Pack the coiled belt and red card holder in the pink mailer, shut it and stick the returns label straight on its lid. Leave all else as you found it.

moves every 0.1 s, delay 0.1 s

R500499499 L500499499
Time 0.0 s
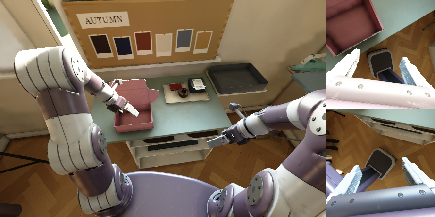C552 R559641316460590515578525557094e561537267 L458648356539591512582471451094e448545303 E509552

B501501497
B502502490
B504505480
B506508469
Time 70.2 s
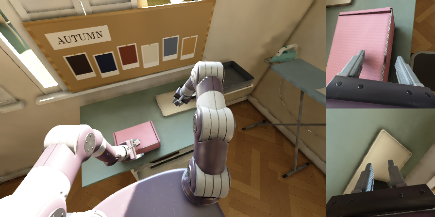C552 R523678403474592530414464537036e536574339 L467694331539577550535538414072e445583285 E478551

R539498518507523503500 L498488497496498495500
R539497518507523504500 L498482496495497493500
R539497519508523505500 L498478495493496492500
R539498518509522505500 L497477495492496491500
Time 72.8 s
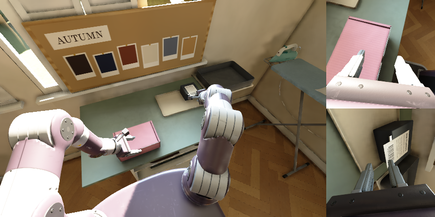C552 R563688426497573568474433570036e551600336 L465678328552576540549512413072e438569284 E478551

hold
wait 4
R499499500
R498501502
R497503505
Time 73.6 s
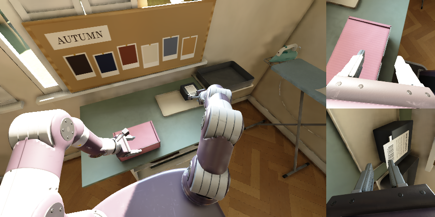C552 R563688426497573568474433570036e551600337 L465678328552576540549512413072e438569284 E478551

R496505507
R496504510501501499500
R495502512
R495501512500500500500
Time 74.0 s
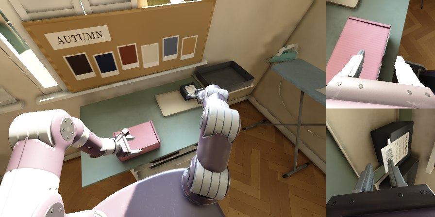C552 R562691430498573569474433570036e550603339 L465678328552576540549512413072e438569284 E478551

R495499512
R495496510
R495493509
R497491507
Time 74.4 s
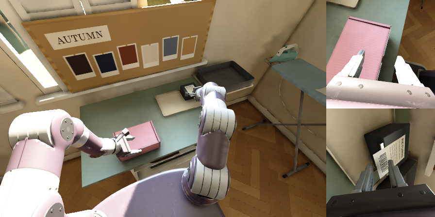C552 R560690436497573569474433570036e550604344 L465678328552576540549512413072e438569284 E478551

R498492504
R498492502
R498494502
hold
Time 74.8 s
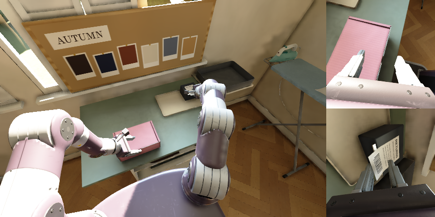C552 R559688438497573569474433570036e549601346 L465678328552576540549512413072e438569284 E478551

hold
hold
R500498498500500500464
hold
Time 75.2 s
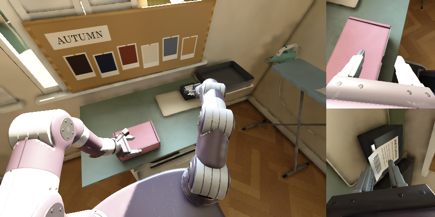C552 R559687438497573569474433570035e549601346 L465678328552576540549512413072e438569284 E478551

hold
hold
hold
hold
hold
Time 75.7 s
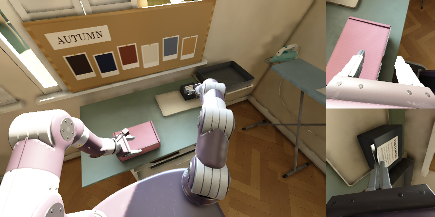C552 R559687439497573569474433570000e549601346 L465678328552576540549512413072e438569284 E478551

hold
R499496498 L494499501499500500460
R499493498 L487499503499499499460
R499488498 L478500505498499498460
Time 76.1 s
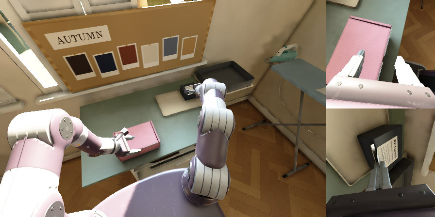C552 R559686438497573569475433570000e549601346 L464678328552576539549511413057e437569285 E478551

R499483498 L470500508498499497460
R499476499 L462500511497498497469
R499471500 L457500514496498497500
R497468500 L460500512497498497500
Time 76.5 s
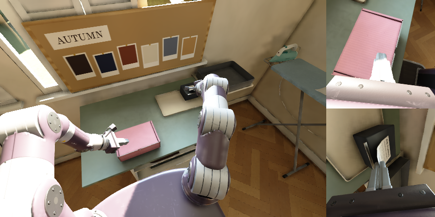C552 R559679438497573569475433570000e549594345 L450678333555575537551506414000e428570288 E478551

R495468498499499500500 L466500510497498498500
R489472491498496499500 L476499507498499498500
R483479485498492499500 L485499504499499499500
R475487477497489498500 L492499502
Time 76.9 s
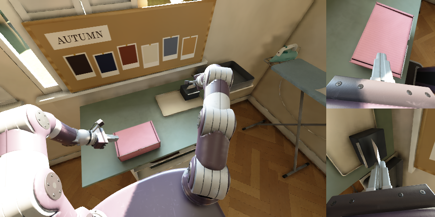C552 R555666437495574567471435570000e548582344 L437678337557574535553500415000e418573290 E478551

R468494470495486498500
R464499466494484498500e490481491
R463502465495483498500e489483491
R462502464496483498500e489485490 L500500499
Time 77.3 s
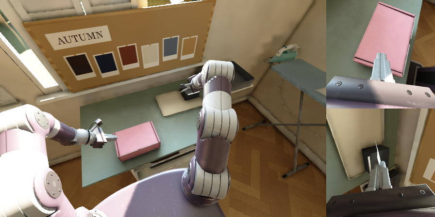C552 R542665425484578560455440566000e544574339 L435679338557574535553500415000e417574290 E478551

R462502464495483499500e489487490
R462501464496482500500e489488491
R462501464496482500500
R462501464497482500500
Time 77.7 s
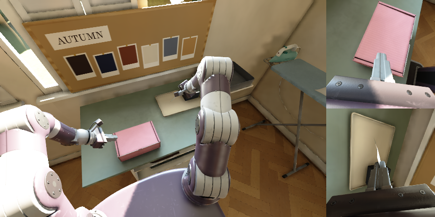C552 R528665412473582552440444557000e539567334 L436679338557574535553500415000e417574290 E478551

R462501464497482500500
R462501464498482501500
R462501464498482501500
R463500464498482502500
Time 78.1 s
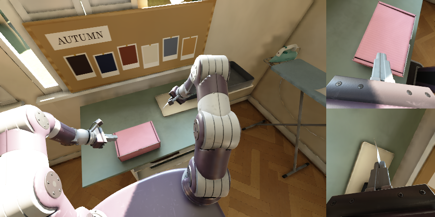C552 R512666397462583540426446541000e534563330 L436679338557574535553500415000e417574290 E478551

R463500464499482502500
R463500464499482503500
R463500464500482503500
R463500464500482503500
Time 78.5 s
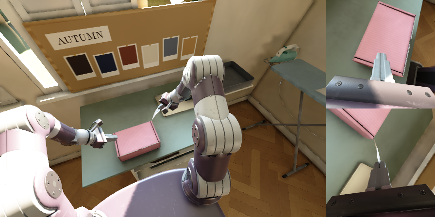C552 R494666380450583526419445519000e529561326 L436679338557574535553500415000e417574291 E478551

R463500465500482504500
R463500465501482505500
R463499465501483505500
R464499464501483505500
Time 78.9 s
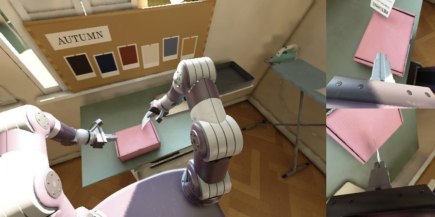C552 R478666365441580512420441497000e522561323 L436679338557574535553500415000e417574291 E478551

R465499465501483506500
R468499468502485506500
R473499473502488505500
R481499481501491504500
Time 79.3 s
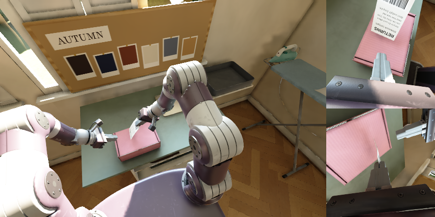C552 R463666351434575500427435478000e516562320 L436679338557574536553500415000e417574291 E478551

R488500488500494503500e493502503 Le500500499
R494500493500497502500
hold
hold
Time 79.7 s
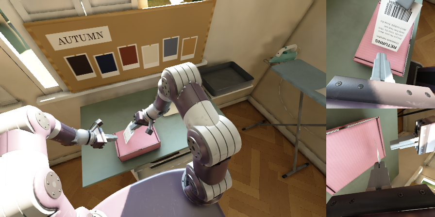C552 R459666346432573495431433473000e513564319 L436679338557574535553500415000e417575290 E478551

hold
hold
hold
R501500500
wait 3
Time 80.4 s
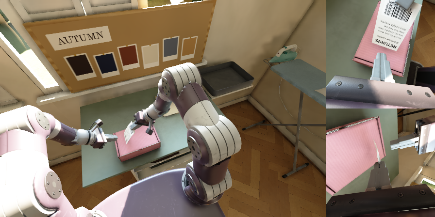C552 R459667346432573495431433473000e513564319 L436679338557574536553500415000e417575290 E478551

R501502499
R502505499
R502509499
R503512498
R505515498
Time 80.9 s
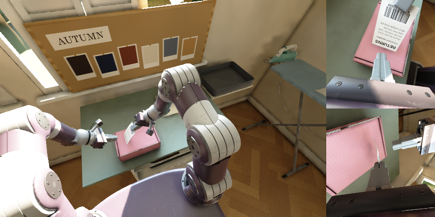C552 R459669346432573495431433473000e513566321 L436679338557574536553500415000e417575290 E478551

R506515500501499500500 L501499499
R508515501 L503500500
R509514502 L506502501
R510513503 L510504502
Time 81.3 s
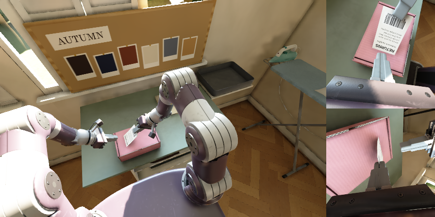C552 R461676347432573495431433471000e513571324 L436679338557574536553500415000e418575291 E478551

R511512503 L515506504
R511512503 L519508505
R510512503 L521509506
R508511502 L521510506
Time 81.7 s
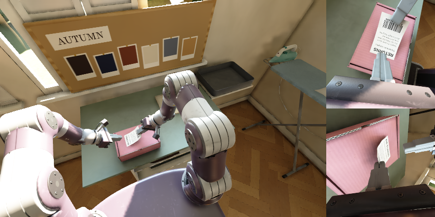C552 R466682348432573495431433472000e515576327 L442682340557574535553500415000e421577293 E478551

R507510501 L519510505
R505507501 L515509504
R503504501 L511509503
L507508501
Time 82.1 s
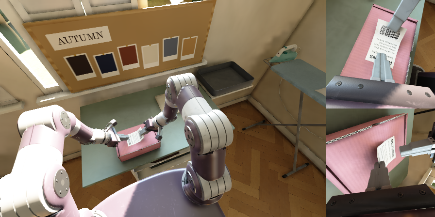C552 R469686349432573494431433472000e516580330 L450687343557575535553500415000e426581296 E478551

L504506501
L503504500
L502502500
hold
